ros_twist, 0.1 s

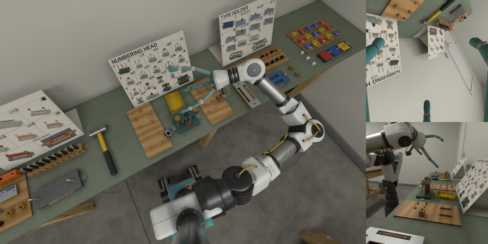R 485 -146 292, 24 91 -34, -43 41 80, 175, tips 0 -96 200, 83 48 200, -83 48 200. Camera 138 -31 870, 34 -12 -93, -35 -94 -1

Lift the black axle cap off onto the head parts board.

twist: {linear: {x: -0.077, y: 0.091, z: -0.093}, angular: {x: -0.54, y: 0.09, z: 0.49}}
gripper: {position: 0.175}
thumb: {thumb_x: 0.000, thumb_y: 0.000, thumb_z: 0.000}
index: {index_x: 0.000, index_y: 0.000, index_z: 0.000}
middle: {middle_x: 0.000, middle_y: 0.000, middle_z: 0.000}
